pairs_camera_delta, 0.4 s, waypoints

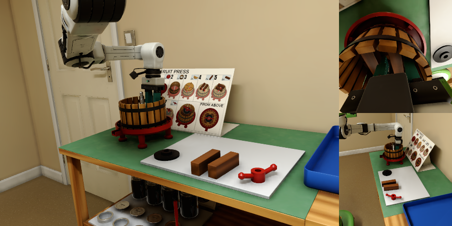R -70 -24 1186, -2 99 15, 68 12 -72, 37. Base. Camera 391, -7 -97 -24

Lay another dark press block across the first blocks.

position x=-4 y=-88 z=-27 rotation rx=+0.1 ry=+0.1 rz=+0.0 grip=+11
